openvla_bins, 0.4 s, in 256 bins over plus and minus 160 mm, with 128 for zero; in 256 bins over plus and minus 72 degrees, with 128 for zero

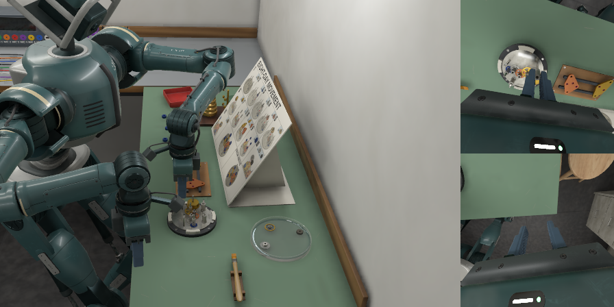R -195 207 1116, -5 83 55, 26 54 -80, 40. L -127 100 1408, -5 84 55, -12 -55 83, 10. Base. Camera 935, 5 -84 -55

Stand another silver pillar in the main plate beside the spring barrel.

128 128 128 128 128 128 92 128 132 130 128 128 128 0 128 128 128
